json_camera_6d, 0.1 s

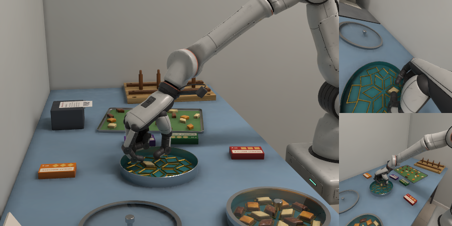R -60 134 1267, 2 96 29, -88 15 -44, 14, tips 25 41 155, 25 91 157, 9 62 101, -14 57 89, -31 56 78. Base. Camera 526, 0 -96 -30
{"arm": {"position": [-0.060, 0.134, 1.267], "rotation": [0.469, 0.249, -0.847, -0.883, 0.150, -0.445], "gripper": 0.014, "thumb": [0.025, 0.041, 0.155], "index": [0.025, 0.091, 0.157], "middle": [0.009, 0.062, 0.101], "ring": [-0.014, 0.057, 0.089], "little": [-0.031, 0.056, 0.078]}, "base": [0.000, 0.000, 0.000]}

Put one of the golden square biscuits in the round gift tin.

{"arm": {"position": [-0.063, 0.099, 1.265], "rotation": [0.388, 0.231, -0.892, -0.921, 0.128, -0.367], "gripper": 0.015, "thumb": [0.024, 0.040, 0.155], "index": [0.024, 0.094, 0.157], "middle": [0.009, 0.062, 0.104], "ring": [-0.014, 0.057, 0.092], "little": [-0.031, 0.056, 0.079]}, "base": [0.000, 0.000, 0.000]}
